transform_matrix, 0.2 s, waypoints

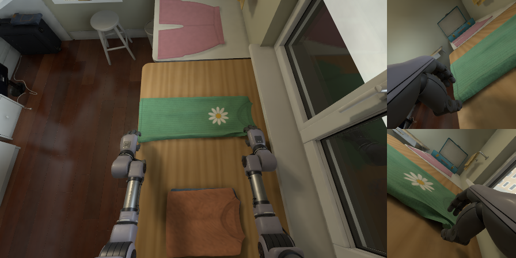R 503 -299 51, 37 0 -93, 93 1 37, 40, tips 15 20 124, 23 75 125, 5 75 125, -13 74 121, -34 75 109. L 498 282 52, 37 0 -93, -93 -2 -37, 40, tips 15 -19 125, 23 -74 125, 5 -75 125, -13 -75 122, -34 -75 109. Base. Camera 216 -2 921, 36 -1 -93, -4 -100 0
right matrix: -0.011 0.928 0.373 0.503 1.000 0.010 0.003 -0.299 -0.001 0.373 -0.928 0.051; gripper: 0.040; thumb: 0.015 0.020 0.124; index: 0.023 0.075 0.125; middle: 0.005 0.075 0.125; ring: -0.013 0.074 0.121; little: -0.034 0.075 0.109
left matrix: 0.015 -0.929 0.369 0.498 -1.000 -0.015 0.002 0.282 0.003 -0.369 -0.929 0.052; gripper: 0.040; thumb: 0.015 -0.019 0.125; index: 0.023 -0.074 0.125; middle: 0.005 -0.075 0.125; ring: -0.013 -0.075 0.122; little: -0.034 -0.075 0.109
base: 0.000 0.000 0.000

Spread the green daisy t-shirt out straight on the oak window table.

right matrix: -0.010 0.929 0.371 0.496 1.000 0.009 0.004 -0.299 0.001 0.371 -0.929 0.073; gripper: 0.043; thumb: 0.015 0.018 0.124; index: 0.023 0.076 0.125; middle: 0.005 0.076 0.125; ring: -0.013 0.076 0.121; little: -0.034 0.077 0.109
left matrix: 0.014 -0.929 0.370 0.491 -1.000 -0.015 0.003 0.282 0.003 -0.370 -0.929 0.074; gripper: 0.043; thumb: 0.015 -0.017 0.124; index: 0.023 -0.076 0.125; middle: 0.005 -0.076 0.125; ring: -0.013 -0.076 0.122; little: -0.034 -0.076 0.109
